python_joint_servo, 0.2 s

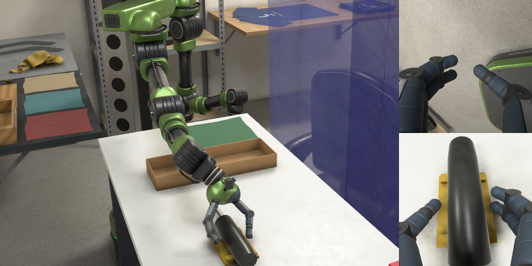R joints 61 70 27 45 -64 56, 569 -947 822, 36 -65 -66, -82 -56 10, 70, tips 0 -44 146, 12 43 147, -12 43 147. L joints -28 -10 124 17 -112 101, 361 102 569, 18 38 -91, -37 -83 -41, 22, tips 0 20 145, 12 -19 147, -12 -19 147. Torso joints 327. Base. Camera 830 -1997 1604, -28 87 -42, 96 28 -5
right.servo_j([1.058, 1.217, 0.478, 0.784, -1.110, 0.979])
right.gripper.move(0.070)
right.move_thumb(0.000, -0.044, 0.146)
right.move_index(0.012, 0.043, 0.147)
right.move_middle(-0.012, 0.043, 0.147)
left.servo_j([-0.491, -0.166, 2.167, 0.291, -1.954, 1.758])
left.gripper.move(0.022)
left.move_thumb(0.000, 0.020, 0.145)
left.move_index(0.012, -0.019, 0.147)
left.move_middle(-0.012, -0.019, 0.147)
torso.move(0.327)
base.move(0.000, 0.000, 0.000)

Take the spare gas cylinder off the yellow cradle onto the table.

right.gripper.move(0.051)
right.move_thumb(0.000, -0.032, 0.146)
right.move_index(0.012, 0.031, 0.147)
right.move_middle(-0.012, 0.031, 0.147)
left.move_thumb(0.000, 0.020, 0.146)
left.move_index(0.012, -0.019, 0.146)
left.move_middle(-0.012, -0.019, 0.146)
